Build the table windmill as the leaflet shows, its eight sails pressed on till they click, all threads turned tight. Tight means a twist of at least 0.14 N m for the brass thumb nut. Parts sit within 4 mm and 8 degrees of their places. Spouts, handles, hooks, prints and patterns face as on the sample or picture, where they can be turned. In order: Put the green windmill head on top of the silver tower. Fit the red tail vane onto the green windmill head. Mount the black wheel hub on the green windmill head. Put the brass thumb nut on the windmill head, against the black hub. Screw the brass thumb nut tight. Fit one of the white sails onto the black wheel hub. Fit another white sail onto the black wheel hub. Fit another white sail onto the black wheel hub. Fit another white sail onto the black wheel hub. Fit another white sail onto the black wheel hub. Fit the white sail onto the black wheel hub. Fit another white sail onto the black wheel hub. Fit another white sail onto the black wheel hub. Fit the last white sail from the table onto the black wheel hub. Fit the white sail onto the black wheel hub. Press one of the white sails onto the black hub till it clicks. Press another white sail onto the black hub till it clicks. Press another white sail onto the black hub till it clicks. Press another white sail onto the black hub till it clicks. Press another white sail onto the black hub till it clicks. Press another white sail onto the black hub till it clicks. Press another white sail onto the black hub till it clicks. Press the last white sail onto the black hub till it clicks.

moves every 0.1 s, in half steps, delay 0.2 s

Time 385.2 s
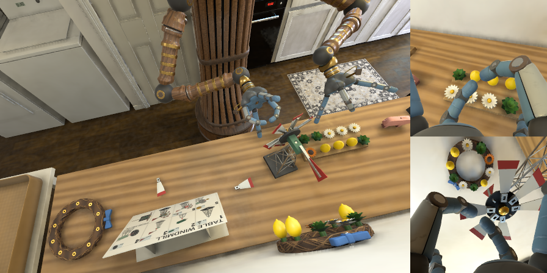C562 R549671353532503405595503533012t500484663i644500660m500516663r356500660e428694423 L649685373539538416448435445013t500516663i646500658m500484663r354500658e684654515

R427512474525504477500i502500498
R439512477528506474500
R446510479529506475500
R451510479529506475500
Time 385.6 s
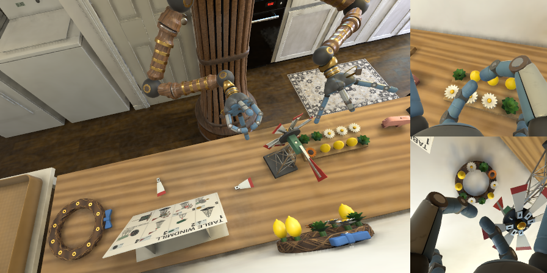C562 R531675347532513406594483529012t500484663i646500657m500516663r356500660e411691432 L649685373539538416448435445013t500516663i646500658m500484663r354500658e684654515

R452510478527508476500
R453510480527510476500
R453512480528510478500
R452512478528510478500
